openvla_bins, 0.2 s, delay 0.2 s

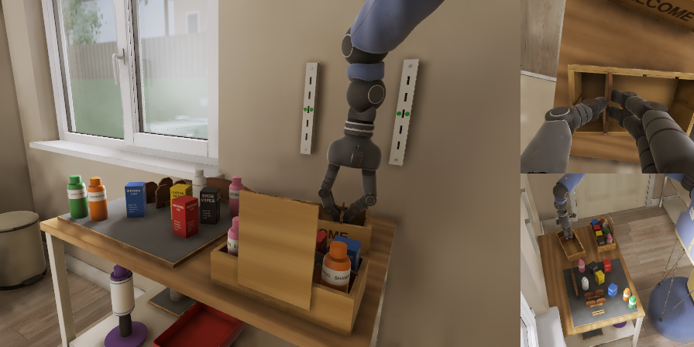R 189 90 658, -10 96 26, -95 -18 27, 0, tips 0 -11 176, 15 10 177, -15 10 177. Base. Camera 300, 4 -97 -24

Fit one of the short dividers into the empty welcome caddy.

128 128 128 128 128 128 0 128 113 136 128 140 134 128 140 134 128 128 128
